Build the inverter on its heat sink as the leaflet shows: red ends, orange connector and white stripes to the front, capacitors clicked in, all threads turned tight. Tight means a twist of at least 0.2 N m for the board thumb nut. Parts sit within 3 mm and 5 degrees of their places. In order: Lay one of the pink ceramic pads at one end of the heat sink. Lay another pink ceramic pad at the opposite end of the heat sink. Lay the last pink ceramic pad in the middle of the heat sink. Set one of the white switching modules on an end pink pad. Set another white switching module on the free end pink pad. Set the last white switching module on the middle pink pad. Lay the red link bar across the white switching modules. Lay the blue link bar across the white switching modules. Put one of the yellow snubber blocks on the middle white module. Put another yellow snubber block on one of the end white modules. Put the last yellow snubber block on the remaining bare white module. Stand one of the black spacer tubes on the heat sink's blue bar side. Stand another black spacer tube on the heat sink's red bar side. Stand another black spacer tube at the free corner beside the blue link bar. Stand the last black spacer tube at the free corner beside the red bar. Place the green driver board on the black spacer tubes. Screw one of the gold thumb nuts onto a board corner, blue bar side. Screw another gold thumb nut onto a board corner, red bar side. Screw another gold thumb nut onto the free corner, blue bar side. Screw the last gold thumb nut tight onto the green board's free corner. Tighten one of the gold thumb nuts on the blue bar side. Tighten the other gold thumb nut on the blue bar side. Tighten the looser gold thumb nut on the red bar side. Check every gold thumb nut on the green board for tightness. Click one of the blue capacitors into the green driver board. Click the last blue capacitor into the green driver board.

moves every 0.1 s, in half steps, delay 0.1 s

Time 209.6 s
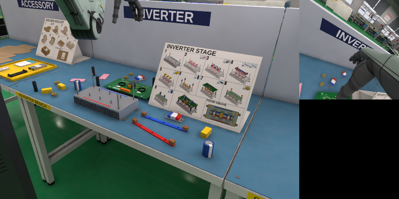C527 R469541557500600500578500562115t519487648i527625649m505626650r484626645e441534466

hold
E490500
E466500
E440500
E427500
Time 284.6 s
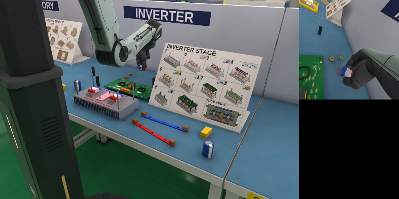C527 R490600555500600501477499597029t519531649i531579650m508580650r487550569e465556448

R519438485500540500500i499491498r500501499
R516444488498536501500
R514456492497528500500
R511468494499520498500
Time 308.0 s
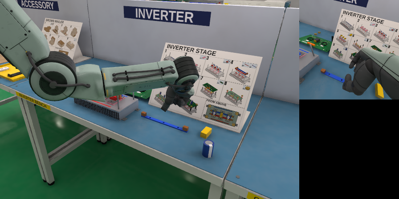C527 R520610440467592520554501584012t522534629i523579631m508552589r487548579e445547376

R507552497
R500530500
R498510501
hold
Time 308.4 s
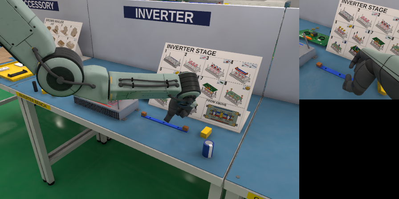C527 R522617440468593520554501584012t522534629i523579631m508552589r487548579e447546376

hold
R500526500
R500550500502502499500
R500550500
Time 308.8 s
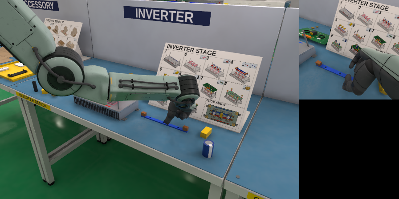C527 R521623440468593521554500584012t522534629i523579631m508552589r487548579e449545377

R501538497499500498500
R502520499
hold
hold
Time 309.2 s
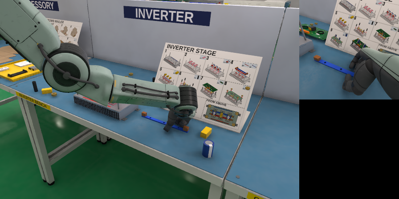C527 R522628440469593520554500584012t522534628i523578631m508552589r487548579e451543378

Rt500501500i500498500
Rt500504500i501495500
R497502499
Rt500504500i501495500
Ri500495500
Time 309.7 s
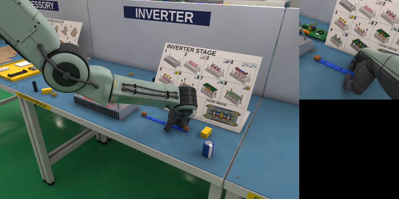C527 R522628440469593520554500584007t523537628i524574631m508552589r487548579e451544377

Ri500495500
Rt499502500i500495500
Rt499499500i500495500
Rt500497500i501495500
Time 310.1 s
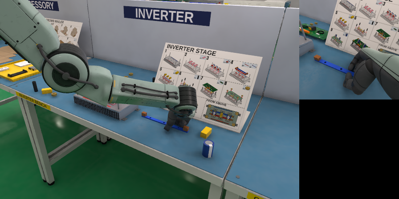C527 R522628440469593520554500584001t523539628i524568631m508552589r487548579e451544377

Rt500502499i500498498
Rt500505499i500499498m500500497r500501497
Rt500506499i500498499r500500496
Ri501496499m500500496
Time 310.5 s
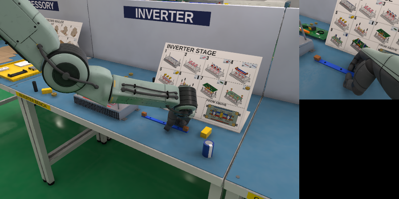C527 R522628440469593520554500584002t523539628i525567630m508552587r487549578e451544377

Rt500506499i501495498m500500496r500500497
Rt500507498i501494497m500500496r500500497
R500500500i501493496m500500496r500500497
R498482501t500508497m500500496r500501497
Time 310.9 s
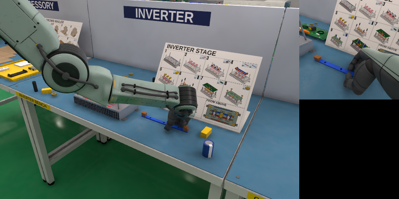C527 R522628440469593520554500584001t522540629i525567631m508552582r487549573e451544377

R498458501
R495434504t501508496m500501497r500501497
R492416506r500501497
R480410514i502492496m500501498
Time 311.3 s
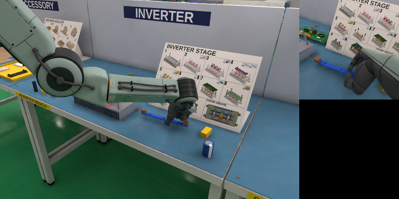C527 R521617440469593520555500584001t522540629i525567631m508553578r487550570e444548376

R467410524t502509496m500501498r500501498
R448416535r499501499
R428428549
R409446560
